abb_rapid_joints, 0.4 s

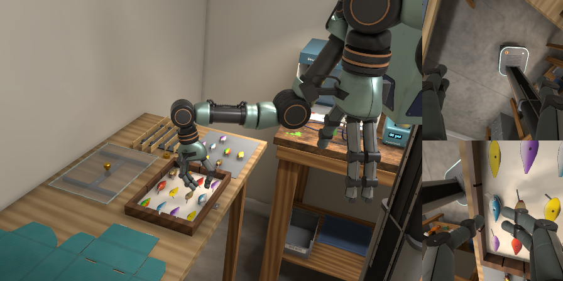R joints 20 0 71 7 -107 27, 467 -207 64, -26 12 -96, 86 -41 -29, 25, tips 0 -21 145, 12 21 147, -12 21 146. L joints 12 117 140 -63 78 -46, 314 326 461, 0 0 -100, 0 -100 0, 126, tips 0 75 145, 12 -74 147, -12 -74 147. Torso joints 934. Base. Camera 576 833 763, -11 -88 -46, -99 9 7
T_ROB_R: MoveAbsJ [20.3,-0.3,71.3,7.0,-106.6,26.9], vmax, fine, tool0;
T_ROB_R: g_MoveTo 24.6;
T_ROB_R: Set_thumb [0.0,-21.1,144.9];
T_ROB_R: Set_index [11.5,20.7,146.6];
T_ROB_R: Set_middle [-11.5,20.5,146.4];
T_ROB_L: MoveAbsJ [11.8,116.7,140.0,-63.3,78.2,-45.7], vmax, fine, tool0;
T_ROB_L: g_MoveTo 126.1;
T_ROB_L: Set_thumb [0.0,75.1,145.4];
T_ROB_L: Set_index [11.5,-74.1,146.5];
T_ROB_L: Set_middle [-11.5,-74.1,146.5];
Set_torso [934.1];
Set_base [0.0,0.0,0.0];

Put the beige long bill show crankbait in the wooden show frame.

T_ROB_R: MoveAbsJ [18.7,-0.8,75.0,5.7,-106.4,26.9], vmax, fine, tool0;
T_ROB_R: g_MoveTo 24.8;
T_ROB_R: Set_thumb [0.0,-21.1,145.0];
T_ROB_R: Set_index [11.5,20.5,146.5];
T_ROB_R: Set_middle [-11.5,19.8,146.3];
T_ROB_L: MoveAbsJ [11.7,116.7,139.9,-63.4,78.2,-45.7], vmax, fine, tool0;
Set_base [-0.1,-0.1,0.0];
